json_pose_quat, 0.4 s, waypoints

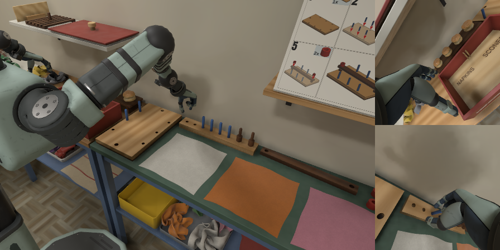R 613 -196 117, 0 0 -100, 94 -35 0, 15, tips 13 20 104, 13 59 106, 5 36 62, -8 34 55. L 361 423 208, 0 0 -100, -100 0 0, 81, tips 13 10 103, 18 -89 104, 3 -89 105, -11 -90 102. Base. Camera -165 -699 694, 69 44 -58, 55 -84 2
{"right": {"position": [0.613, -0.196, 0.117], "rotation": [0.000, 0.823, 0.569, 0.002], "gripper": 0.015, "thumb": [0.013, 0.020, 0.104], "index": [0.013, 0.059, 0.106], "middle": [0.005, 0.036, 0.062], "ring": [-0.008, 0.034, 0.055]}, "left": {"position": [0.361, 0.423, 0.208], "rotation": [0.001, 0.707, -0.707, 0.000], "gripper": 0.081, "thumb": [0.013, 0.010, 0.103], "index": [0.018, -0.089, 0.104], "middle": [0.003, -0.089, 0.105], "ring": [-0.011, -0.090, 0.102]}, "base": [0.000, 0.000, 0.000]}

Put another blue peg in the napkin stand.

{"right": {"position": [0.643, -0.259, 0.109], "rotation": [0.002, 0.866, 0.501, 0.004], "gripper": 0.016, "thumb": [0.013, 0.019, 0.104], "middle": [0.005, 0.037, 0.062]}}
